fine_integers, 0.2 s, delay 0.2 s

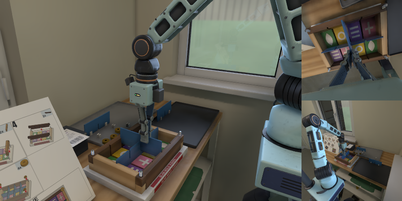R 428 152 894, -1 1 -100, -3 -100 -1, 3. Base. Camera 128 668 1237, 45 -82 -35, -87 -49 2
42773,15194,89372,-31314,480,116,293,0,0,0

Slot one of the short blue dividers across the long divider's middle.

42779,15184,88467,-31320,470,105,0,-3,6,-2
